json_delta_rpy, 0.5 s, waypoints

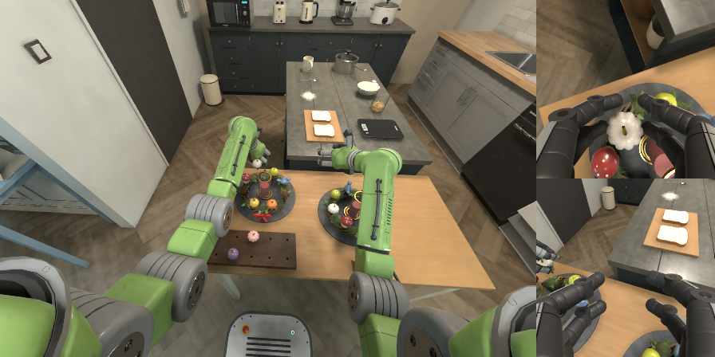R 658 -194 1087, 77 28 -58, 34 -94 0, 45, tips 18 -30 146, 18 31 146, -18 32 147, -18 -31 146. L 740 76 964, 38 -15 -91, -37 -93 0, 15, tips 18 20 144, 18 -11 143, -18 -28 147, -18 27 147. Base. Head 3 50. Camera 112 3 1593, 63 3 -77, 5 -100 0

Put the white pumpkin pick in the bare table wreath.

{"right": {"position": {"x": -0.7, "y": -0.5, "z": 0.2}, "thumb": {"thumb_x": 0.0, "thumb_y": -0.2, "thumb_z": 0.0}, "index": {"index_x": 0.0, "index_y": -0.1, "index_z": 0.1}, "middle": {"middle_x": 0.0, "middle_y": -0.7, "middle_z": -0.9}, "ring": {"ring_x": 0.0, "ring_y": 0.5, "ring_z": -0.1}}, "left": {"position": {"x": 2.1, "y": -1.9, "z": -24.0}, "rotation": {"roll": 0.0, "pitch": -1.1, "yaw": 1.5}, "thumb": {"thumb_x": 0.0, "thumb_y": 0.4, "thumb_z": 0.2}, "index": {"index_x": 0.0, "index_y": -0.1, "index_z": -0.4}, "middle": {"middle_x": 0.0, "middle_y": 14.6, "middle_z": -3.8}, "ring": {"ring_x": 0.0, "ring_y": -14.6, "ring_z": -3.7}}, "base": {"forward": 0.1, "left": -0.3, "turn_left": 0.0}}
